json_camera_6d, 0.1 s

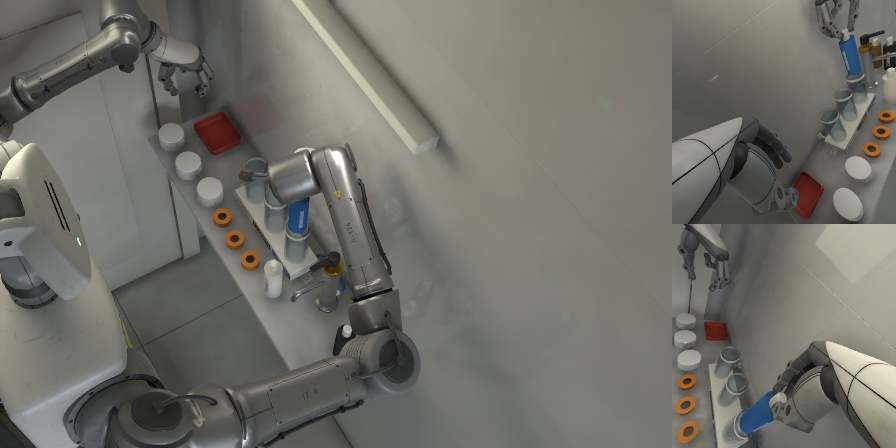R -69 -67 1545, -8 50 86, 30 -81 50, 10, tips 16 36 134, 26 62 136, 7 63 135, -11 47 61. L -319 -285 1700, -8 50 86, -99 7 -14, 36, tips 14 -24 134, 25 -77 136, 7 -76 135, -11 -43 71. Base. Camera 1600, 8 -50 -86
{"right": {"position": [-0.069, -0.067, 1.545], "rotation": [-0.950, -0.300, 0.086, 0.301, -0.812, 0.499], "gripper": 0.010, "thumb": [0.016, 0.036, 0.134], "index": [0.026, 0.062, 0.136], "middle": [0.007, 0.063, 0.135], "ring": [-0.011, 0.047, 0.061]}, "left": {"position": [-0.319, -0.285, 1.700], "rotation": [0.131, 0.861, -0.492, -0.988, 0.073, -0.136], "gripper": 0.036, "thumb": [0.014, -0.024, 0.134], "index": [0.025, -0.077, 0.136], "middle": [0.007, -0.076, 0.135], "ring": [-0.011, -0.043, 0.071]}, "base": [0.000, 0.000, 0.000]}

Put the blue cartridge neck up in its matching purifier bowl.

{"right": {"position": [-0.070, -0.063, 1.555], "rotation": [-0.950, -0.300, 0.087, 0.302, -0.812, 0.500], "gripper": 0.000, "thumb": [0.016, 0.045, 0.131], "index": [0.025, 0.056, 0.134], "middle": [0.007, 0.060, 0.134], "ring": [-0.011, 0.047, 0.060]}, "left": {"position": [-0.319, -0.285, 1.700], "rotation": [0.131, 0.861, -0.491, -0.988, 0.073, -0.137], "gripper": 0.036, "thumb": [0.014, -0.024, 0.134], "index": [0.025, -0.077, 0.136], "middle": [0.007, -0.076, 0.135], "ring": [-0.011, -0.043, 0.071]}, "base": [0.000, 0.000, 0.000]}
